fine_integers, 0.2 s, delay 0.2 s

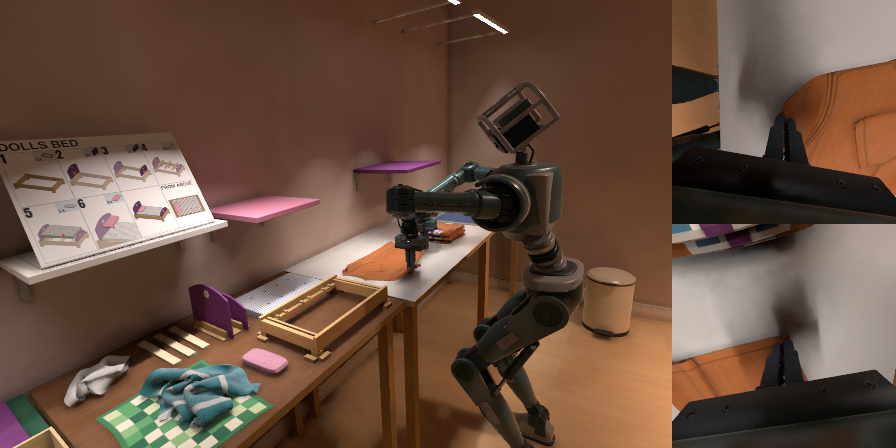R 448 -129 808, -6 0 -100, -100 0 6, 4. L 368 188 827, 0 0 -100, 100 -3 0, 4. Base. Camera -254 1430 1362, 60 -76 -25, -80 -60 -7
44792,-12866,80803,21875,-21880,-697,388,36776,18771,82666,-22521,-21870,30,391,0,0,0

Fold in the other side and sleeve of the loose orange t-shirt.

45865,-12889,82506,21240,-21243,-2015,515,40061,18744,86891,-22305,-21632,507,519,-7,-2,0
